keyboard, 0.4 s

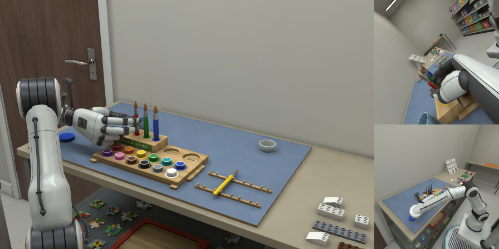R -183 566 1299, 89 21 40, 41 -1 -91, 23, tips 21 44 177, 33 89 178, 9 88 178, -14 57 94, -30 55 85. Base. Camera 677, 0 41 91, 100 -1 0

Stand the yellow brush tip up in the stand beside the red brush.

> a26 r20 s16 x1 thumb 0 1 0 index 0 -1 0
